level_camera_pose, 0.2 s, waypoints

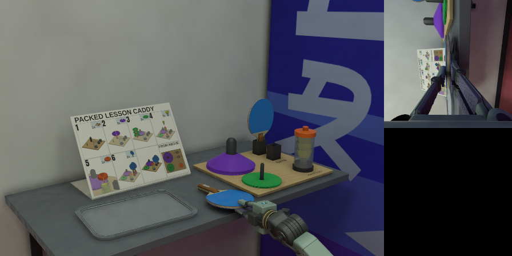R 164 615 1341, -43 12 89, 4 99 -11, 9. Base. Camera 643, 0 26 97, 100 0 0
R541654585457512589504599489009 B500500500

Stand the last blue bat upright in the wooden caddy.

R541645586458524587510597478000
